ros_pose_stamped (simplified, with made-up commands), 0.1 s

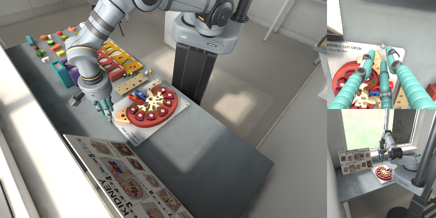R 568 -187 69, -2 1 -100, 48 -88 -2, 30. Base. Camera 850 178 653, -56 -22 -80, -43 90 4
pose: {position: {x: 0.5678, y: -0.1875, z: 0.0694}, orientation: {x: -0.969, y: -0.246, z: 0.008, w: 0.009}}
gripper: {position: 0.0295}
base: {forward: 0.0000, left: 0.0000, turn_left: 0.000}

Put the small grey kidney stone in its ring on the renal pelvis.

pose: {position: {x: 0.5721, y: -0.1903, z: 0.0514}, orientation: {x: -0.968, y: -0.251, z: 0.001, w: 0.003}}
base: {forward: 0.0000, left: -0.0001, turn_left: 0.000}
